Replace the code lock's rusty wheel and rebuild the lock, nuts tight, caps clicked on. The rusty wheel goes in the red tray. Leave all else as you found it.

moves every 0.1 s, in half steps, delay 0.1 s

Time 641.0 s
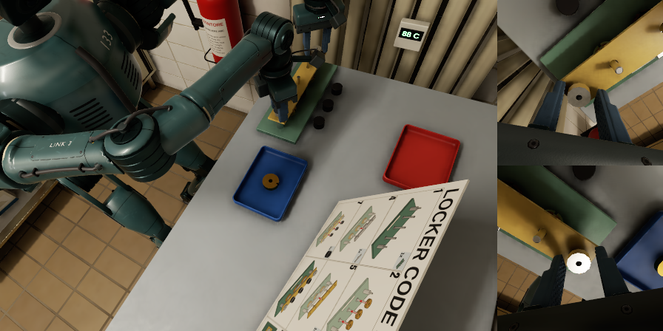C559 R497647371500600500524500403036e445594316 L524646419500600500400500494036e476595477

R499500502500608500500 L500500500498608499500
R500500500500608500500 L499500502498610499500
R500500500500608500500 L499500502500610500500e501494498
R500500500500608500500 L500500500500610500500
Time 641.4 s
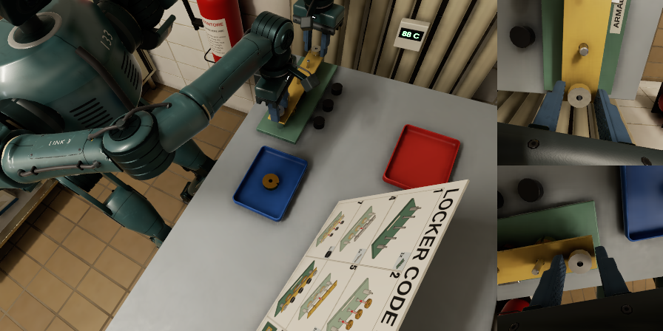C559 R497647371500600500447500415036e445593316 L523646419500600500427500568036e476596477

R500500500500606500500e497488501 L501500498498608499500
R500500500500608500500 L500502500497610501500
R499500502500608500500 L500500500498610499500
R500500500501608498500 L500500500500610500500
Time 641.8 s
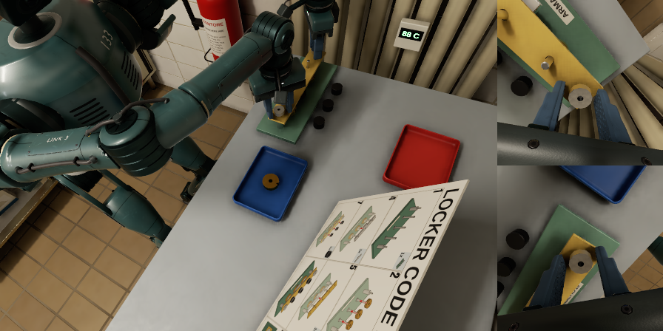C559 R497648371500600500402500480036e445591317 L524646419500600500500500600036e476596477

R500500500501608498500 L500500500500610500500e501494498
R500500500500608500500 L500498500498610499500
R500500500500608500500 L500498500498610499500
R500500500500608500500 L499502502500610500500
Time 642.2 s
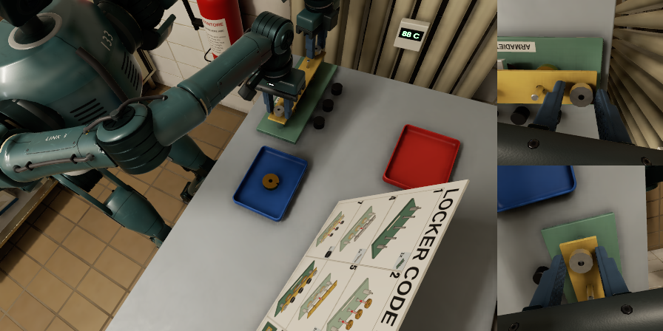C559 R497648371500600500418500557036e444589317 L523646419500600500573500568036e476595477

R500500500500608500500 L502500501500610500500
R500500500500608500500 L500500500498610499500
R500500500500608500500 L500500500498608499500e497496503
R500500500501608498500 L500500500498608499500
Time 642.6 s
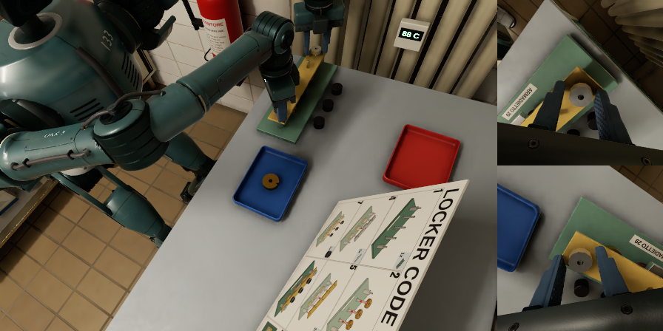C559 R497648371500600500485500599036e444588318 L524646419500600500600500492036e476597477

R500498500501608498500 L501500498498610499500
R500498500500608500500 L500500500500610500500
R500500500502608501500 L500500500500608500500
R500500500500608500500e496482507 L500500500498610499500e500498500
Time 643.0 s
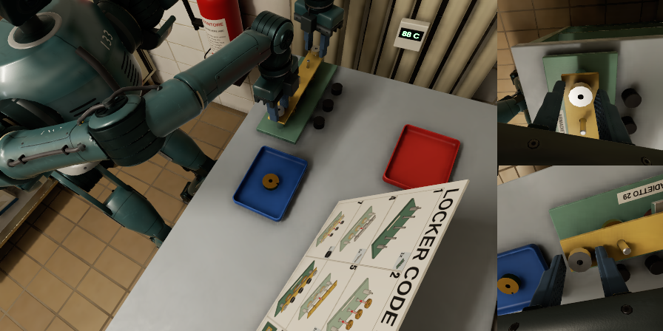C559 R497647372500600500561500579036e444585318 L524646419500600500563500422036e476597477

R500500500500608500500 L500500500498610499500
R499500502500608500500 L500500500498610499500
R500500500502608501500 L500502500498610499500
R501500498500608500500 L500500500498610499500e501496498
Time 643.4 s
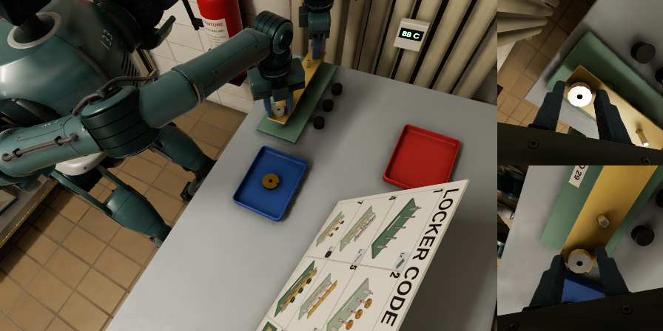C559 R497647372500600500599500510036e443582320 L524646419500600500485500401036e476597477

R500500500500600500500 L500498500500602500500
R499500502500562500500 L500498500500564500500
R500500500500524500500 L500500500500524500500
hold
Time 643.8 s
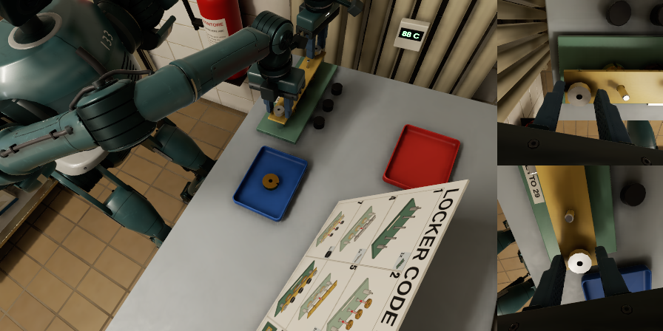C559 R497648372500600500589500454036e442579321 L524646419500600500432500426036e476596477

hold
R500500500500498500464 L500502500500498500464
hold
hold
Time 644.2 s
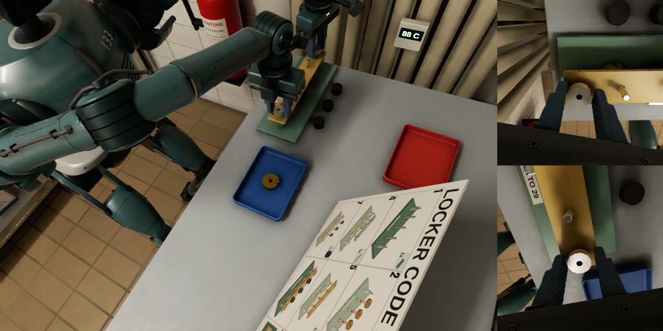C559 R497648371500600500589500454028e442579321 L524646419500600500433500426026e476597477

hold
R501500498500494500500 L498500499500494500500
R501500498500454500500 L498500499500456500500
R501500498500412500500 L498500499500414500500
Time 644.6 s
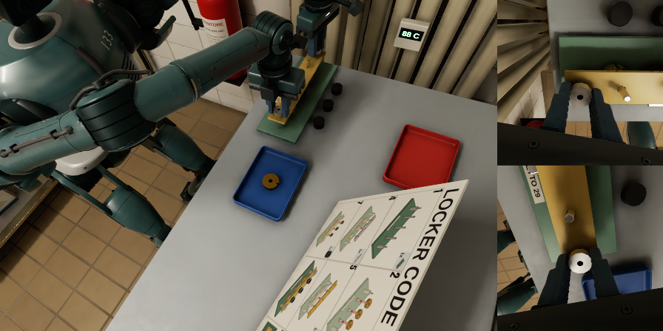C559 R496648372500600500591500459024e442579321 L524646419500600500437500422023e476597477

R501500498500394500500 L498500499500394500500
R501500498500390500500 L498498499502390501500e501492498
R501500498500390500500 L498498499502390501500
R501500498500390500500 L498498499502390501500
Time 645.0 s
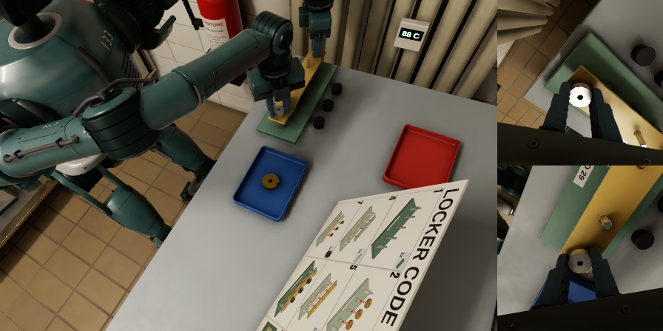C559 R496647372500600500589500546024e443583319 L524646419500600500519500402023e476596477

R503500499500390500500 L498498499502390501500
R503500499500390500500 L498498499502390501500
R503500499500388500500 L498498499501390503500
R503500499500390500500 L498498499501390503500e501492498
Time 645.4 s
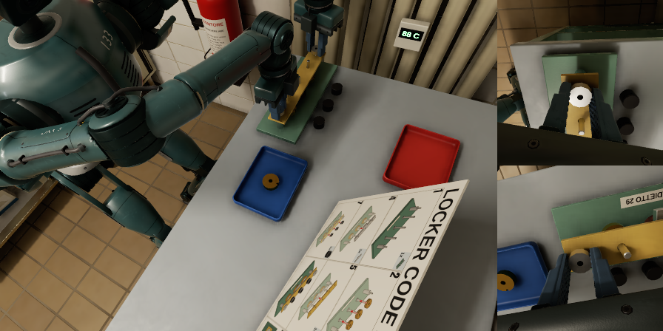C559 R496647372500600500537500593024e444585318 L524646419501600499579499438023e476597478

R503500499498390499500 L498498499501390503500
R503500499501390498500 L498498499501390503500
R503500499501390498500 L498498499501390503500
R503498499501388498500 L498498499501390503500
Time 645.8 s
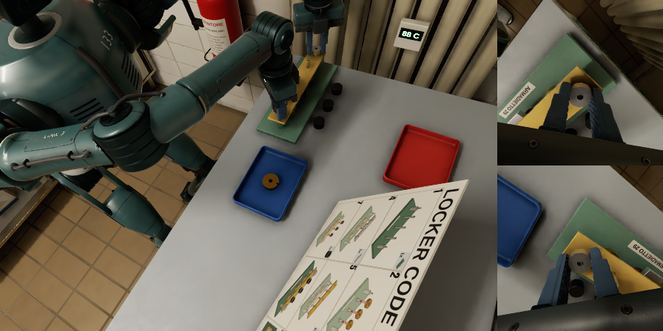C559 R496647371500600500447500585024e444588317 L524646419501600500596499526023e476596478

R503498499500390500500 L498498499501392504500e504494495
R502498501500390500500 L498498499501390504500
R502498501501390498500 L498498499501392503500
R502498501501388498500 L498498499501390503500
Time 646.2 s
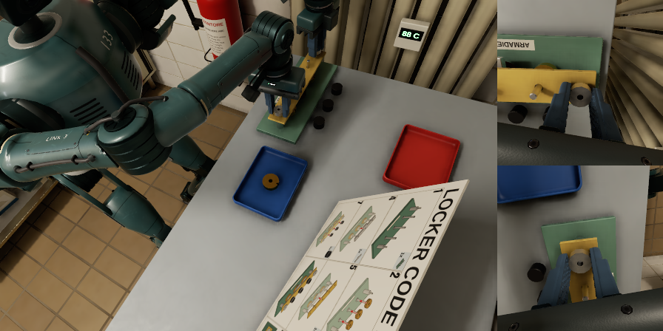C559 R496647371499600500404500529024e444590317 L524646419501600500556500583023e476596477

R502498501500390500500 L498498499501392503500e501492498
R500498500500390500500 L498498499501392503500
R500498500500388500500 L498498499501390503500
R500498500500388500500 L498500499502390501500
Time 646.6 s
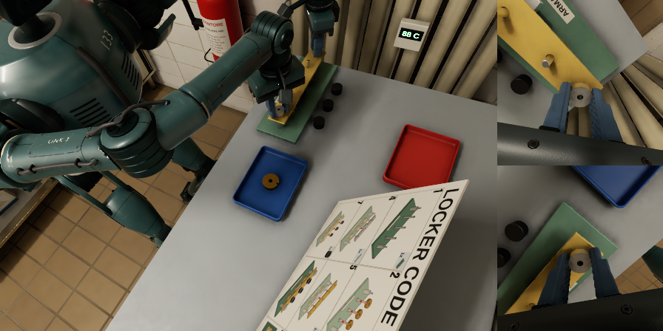C559 R496647371500600500414500449024e445591317 L524645419500600500478500598023e476595477

R500500500500390500500 L498500499500392500500
R500500500500390500500 L498500499500390500500
R500500500500390500500 L498500499500390500500e501494498
R500500500500388500500 L498498499502390501500
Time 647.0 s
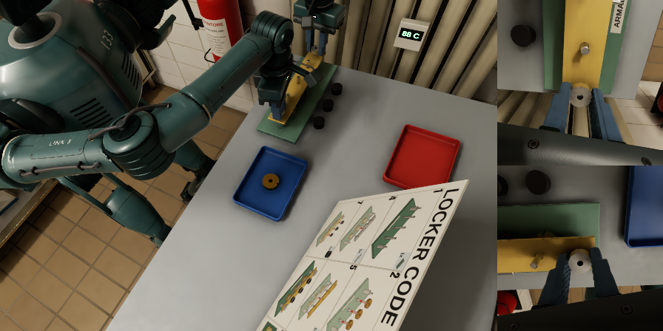C559 R497647371500600500490500401024e445593316 L524645419500600500409500542023e476595477

R500500500500390500500 L498498499502392501500
R500498500500398500500 L498500499500400500500
R500496500500436500500 L498498499500438500500
R501494498500476500500 L498494499499478502500
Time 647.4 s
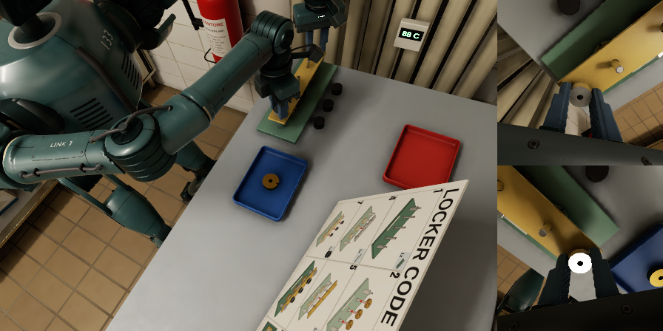C559 R497647372500600500553500415024e445594316 L524645419500600500402500478023e476595477

L498494499499496502500
hold
hold
R500482500 L500482500
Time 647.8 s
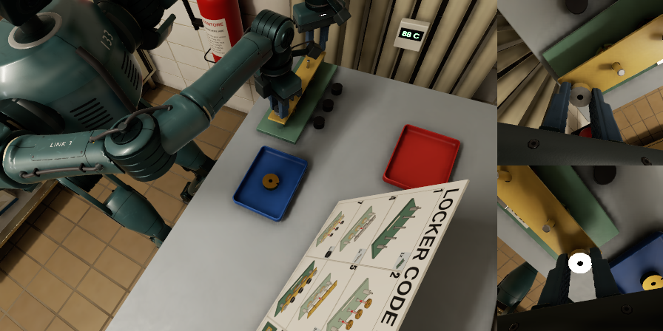C559 R497646372500600500557501418024e445594316 L524645419500600500404500474023e476595477

R496468499498504499500 L503468497500504500500
R483466493498512499500 L518470491500512500500
R467478485500520500500 L537480482500522500500e522480469
R451498476502528501500 L555498473501530498500
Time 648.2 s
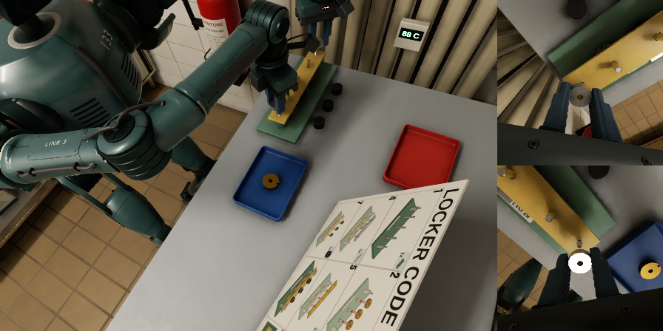C559 R494641370500600500552499414024e444591315 L526639418499600500402499480023e477594476

R440516470500534500500 L565514468501534498500
R442534471499536502500 L565532468500536500500
R449548475501536503500e489512450 L560542471499536497500
R458560480501536503500 L550554476499536497500
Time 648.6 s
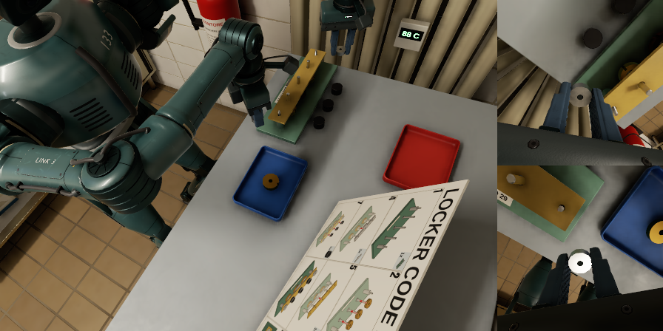C559 R482645364500600500529500404024e442591302 L539643411499600500400499505023e485592465

R467564485500534500500 L540562481499534497500
R480560491500530500500 L526562490501530498500
R489552494500526500500 L512556495501526498500
R496542499500514500500 L503544497498516499500
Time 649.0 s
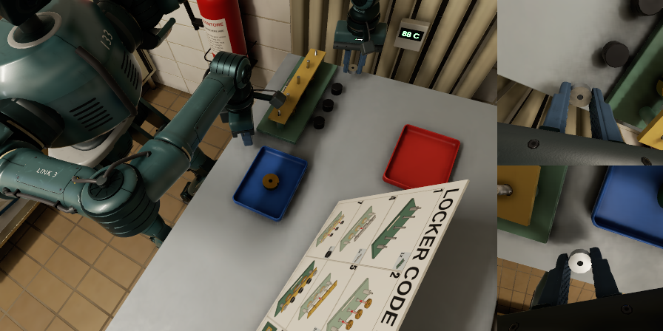C559 R476658362500600500505500400024e441595295 L547656408500600501404500529023e489596457

R500532500500504500500 L500532500
R500516500 L500516500500500500500
hold
hold
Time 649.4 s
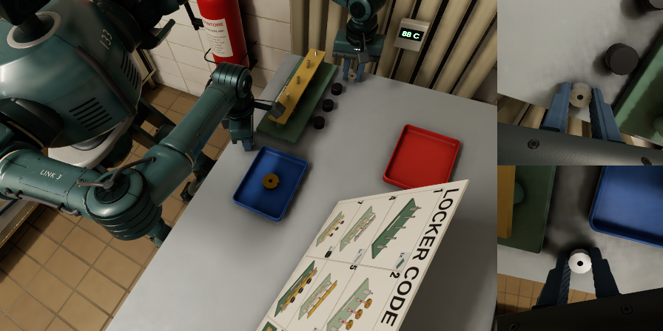C559 R476663362501600500500500400024e441599295 L547662407500600500406500533023e490599456

R500500500
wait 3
R502500501500500500514 L500502500500500500534
hold
R500500500
hold
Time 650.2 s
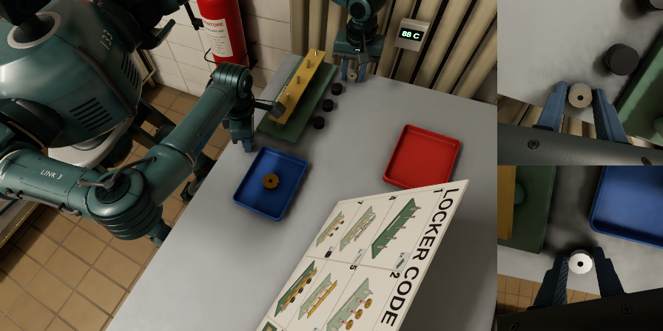C559 R476663362500600500500500400035e441599295 L547662407500600500406500533036e490599456

hold
hold
R500494500 L502494501
R500480500 L502476501
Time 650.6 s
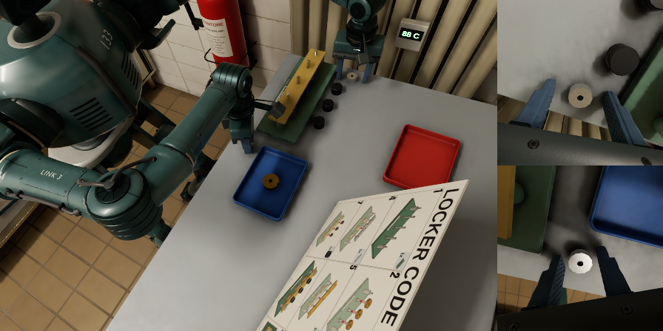C559 R476663362500600500500500400038e441599295 L547662407500600500406500533057e490599456

R499466491500504500500 L500464500500504500500
R497456470500510500500 L497472501500514500500
R499452445500518500500 L498482499500524500500
R498452422500524500500 L497484497500532500500
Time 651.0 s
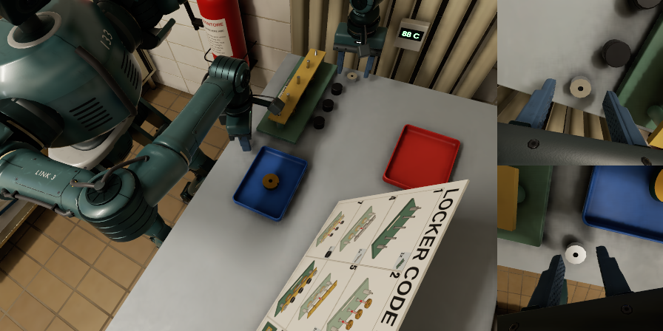C559 R476657359500600500497500400038e439595293 L547656408500600500407500538057e490597457

R496456406500528500500 L493482496500538500500
R494460401499528502500 L490482497500540500500
R496462400499528502500 L490482497500540500500
R497464398500528500500 L489484496500538500500
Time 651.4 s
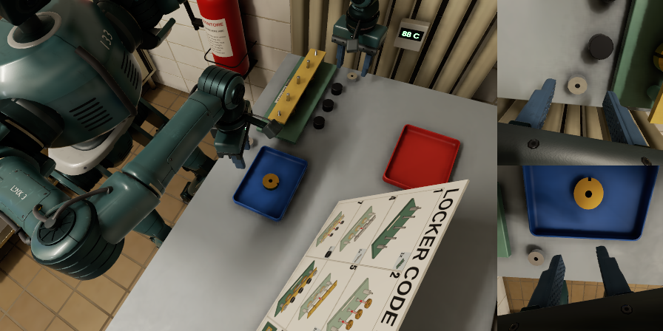C559 R475647340500600500477500403038e431590278 L545653407500600500421500561057e489596457

R495466398500528500500 L487484496500538500500e496486505
R494468400499528502500 L487484496500538500500e496486505
R497470398499528502500 L487486496499538502500
R497474396500528500500 L487488496499538502500
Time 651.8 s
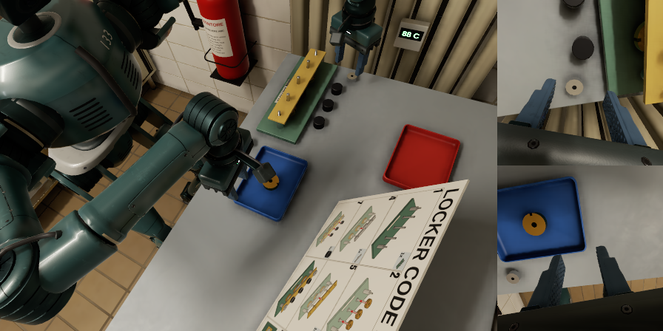C559 R474639318500600500457500410038e419588266 L543649406501600500442500581057e488594458

R497478398498526499500 L487488496500540500500
R495486410498524499500e460492475 L487488496500538500500
R496494427500520500500 L485488495500538500500
R499504449500514500500 L483488493500538500500
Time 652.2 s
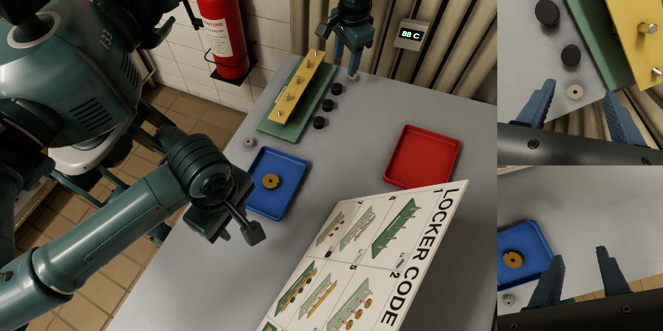C559 R474635296500600500440500420038e409587258 L540646405500600500468500595057e488594460

R499510470500508500500 L485488493500538500500
L485490495500538500500
L485490495499538502500
L485490495499540502500
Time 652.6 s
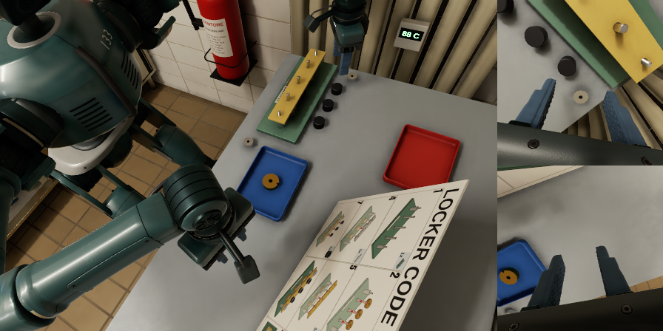C559 R473636289500600501435501424038e405588256 L536644404500600500496500600057e487594461

L483490495500538500500
R500500500 L483490495500538500500e496494505
L483490495500538500500e497490503
L483492495500538500500
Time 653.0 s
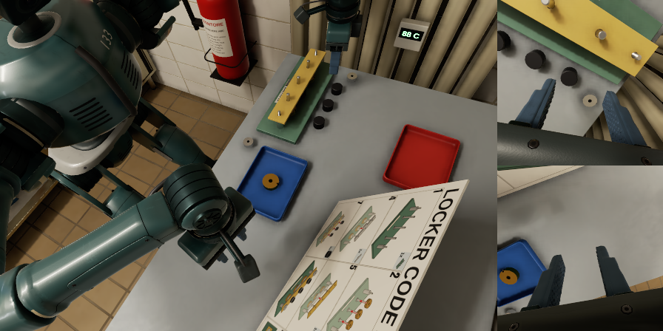C559 R473636289500600500435501424038e405588256 L533642403500600500526500597057e487593462

L483492493500538500500
L483492493499538502500
L483492495499538502500
L483492495498540499500
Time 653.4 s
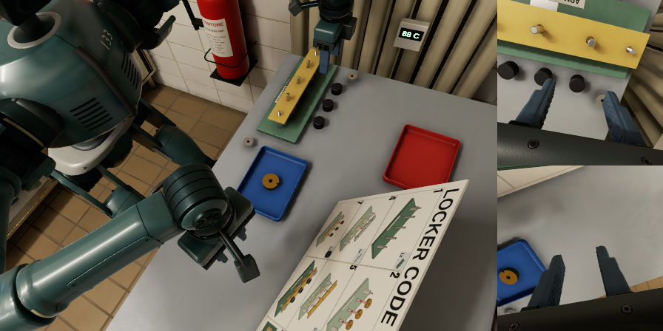C559 R473636289500600500435501424038e405588256 L529640401500600500552500585057e486592462

L483492495498540499500
L481494494500538500500
L481494494500538500500
L481494494500538500500
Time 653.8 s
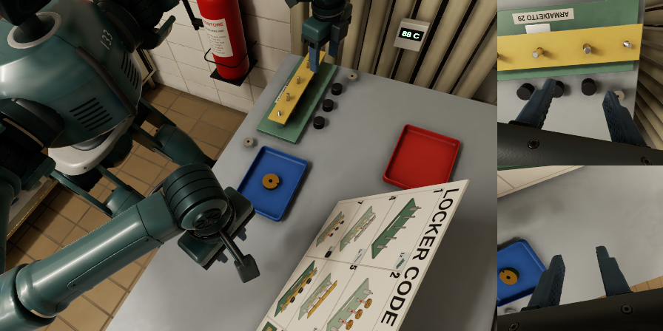C559 R473636289500600500435501424038e405588256 L525638400500600500577500563057e485593464

L483494495500538500500e497492503
L483496493500538500500
L482494492499538502500
L481496494499538502500
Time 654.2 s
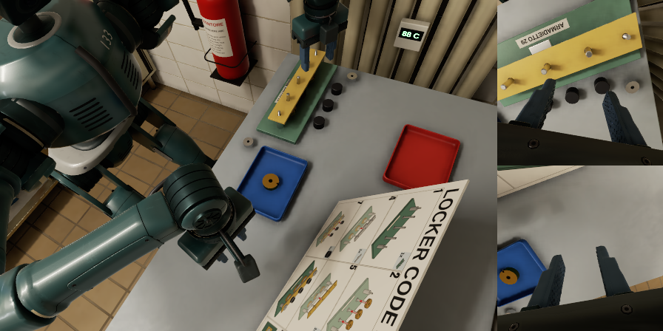C559 R473636289500600500435501424038e405588256 L522637399501600500591499542057e485592464

L481498494500540500500
L481498494500540500500
L481498494500538500500
L481500494500538500500
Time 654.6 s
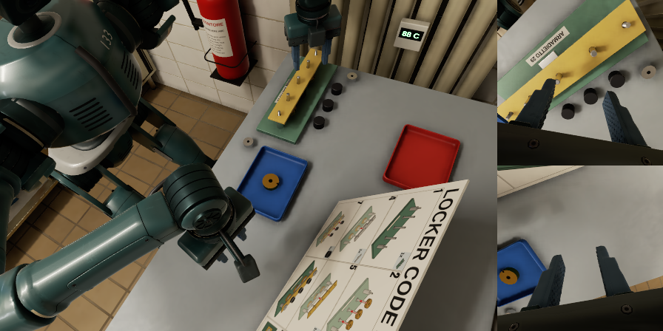C559 R473636289500600500435501424038e405588256 L517636397500600500599500513057e485592464

L481502494500538500500
L482504492499538502500
L483508493499538502500e499500502
L485512495500538500500e499500502
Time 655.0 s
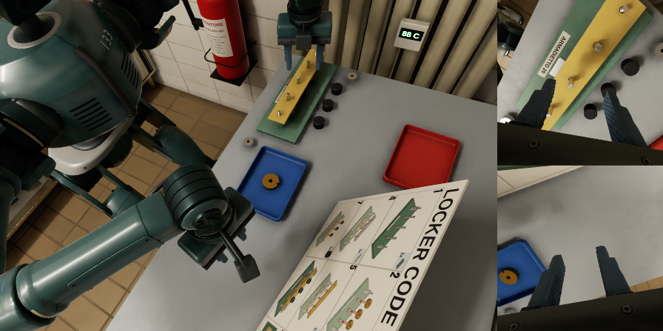C559 R473636289500600500435501424038e405588256 L513637396500600500599500484057e485593465

L489514496498536499500e499504502
L492514498500532500500e499504502
L496518499500524500500e499504502
L498530499500514500500
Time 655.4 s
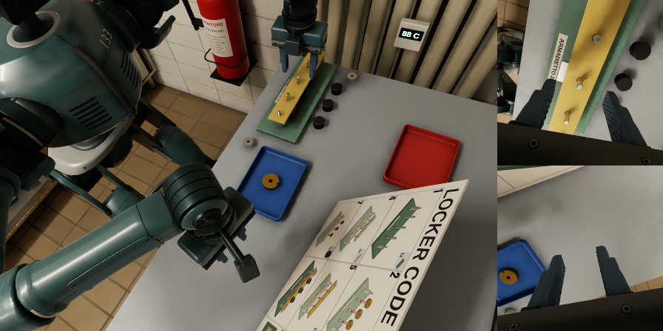C559 R473636289500600500435500424038e405588256 L511640395500600500590500456057e485593465

L499540502500506500500
L501540503500502500500
L500532500
hold
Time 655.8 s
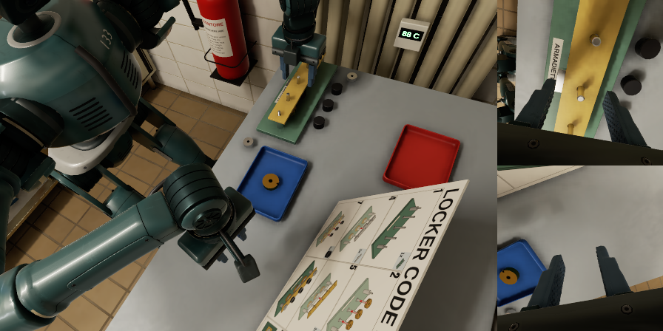C559 R473636289500600500435501424038e405588256 L511647395500600500588500452057e485596466

hold
hold
L500500500500500500460
L500500500500500500460
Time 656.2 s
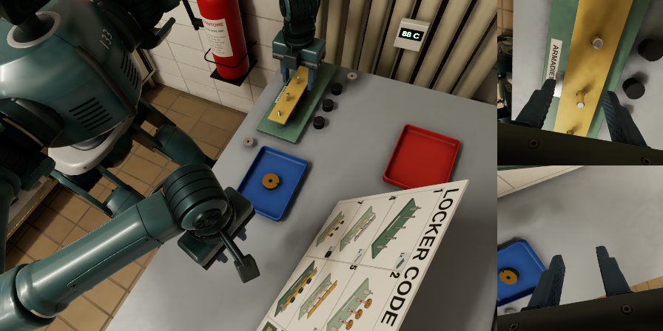C559 R473636289500600500435501424038e405588256 L511649395500600500588500452057e485596466

L500500500500500500460
L500500500500500500460
L500500500500500500490
L500500500500500500490
L500492500500500500490
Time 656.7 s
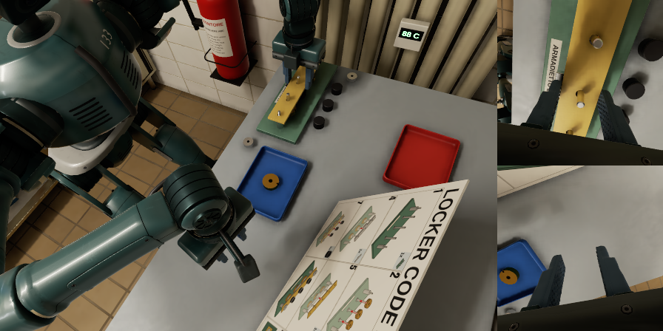C559 R473636289500600500435501424038e405588256 L511649395500600500588500452044e485596466

L500470500
L506450496
L516444488
L535456476
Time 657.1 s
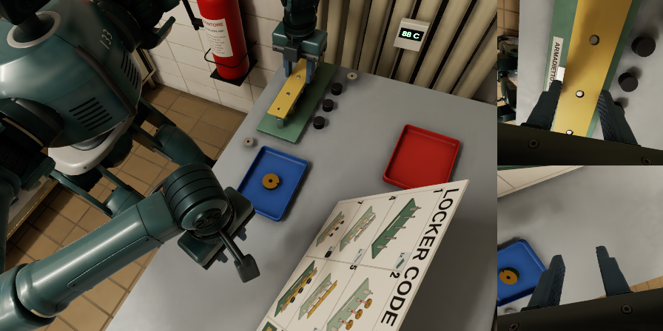C559 R473636289500600500435501424038e405588256 L511642395499600500588501452044e485595465

L563486455e527484443
L582516442e532492426
L587534439
L584548441
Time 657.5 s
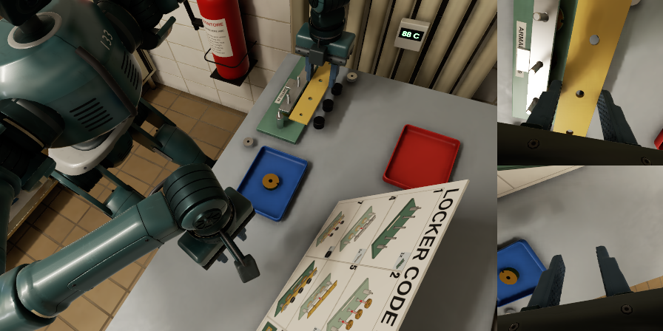C559 R473636289500600500435500424038e405588256 L525640384499600500588501452044e490592453

L579558443
L571564449
L556566461
L537564476
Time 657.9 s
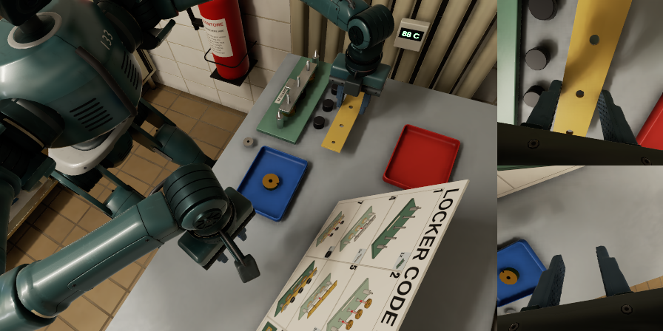C559 R473636289500600500435500424038e405588256 L541653373499600500588501452044e496597435

L518552489e500520479
L505534497499500497500e501512496
L500514500e499502504
hold
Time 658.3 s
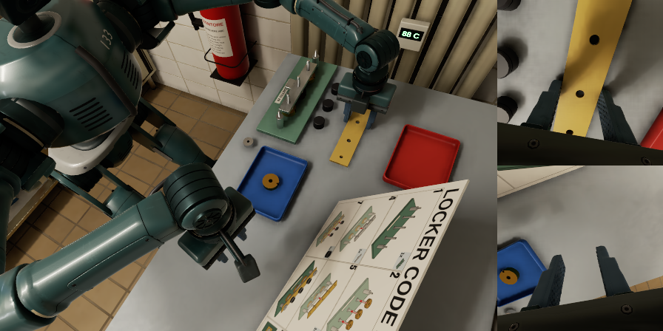C559 R473636289500600500435501424038e405588256 L545662371500600500588500452044e496602428

hold
L500500500
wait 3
L500500500500500500515
hold
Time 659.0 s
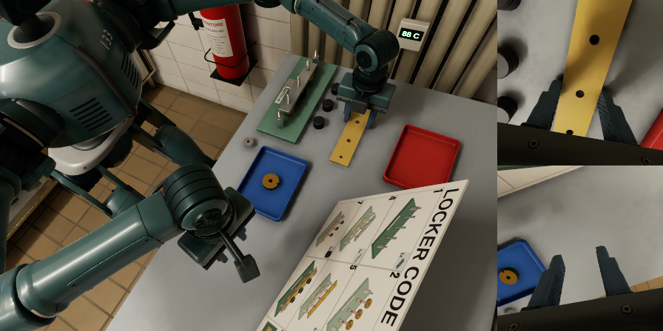C559 R473636289500600500435501424038e405588256 L545662371500600500588500452044e496602428

hold
hold
hold
L500488500
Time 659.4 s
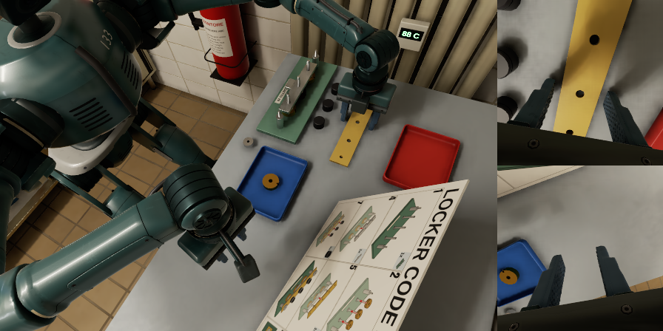C559 R473636289500600500435501424038e405588256 L545662371500600500588500452059e496602428

L497468501
L486444510
L470426522
L451424535
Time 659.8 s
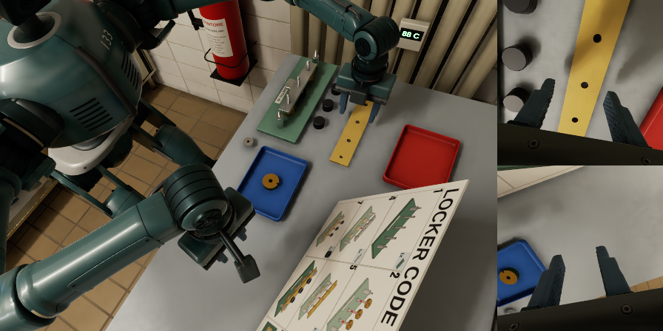C559 R473636289500600500435501424038e405588256 L542654372500600500588500452059e496599430

L433434546e484466577
L422450553
L418460558
L416474559
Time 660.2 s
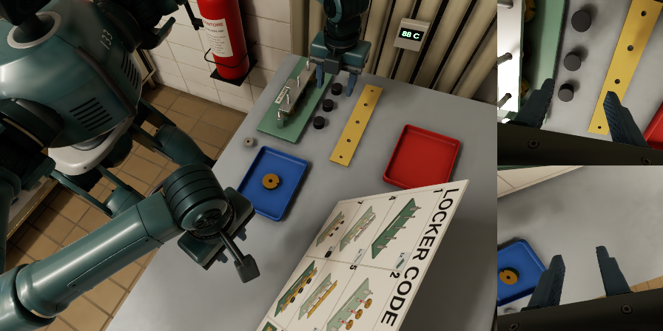C559 R473636289500600501435501424038e405588256 L528640382501600500588499452059e493592446

L413486561
L424504553
L444522539e474508548
L465542523e485512527
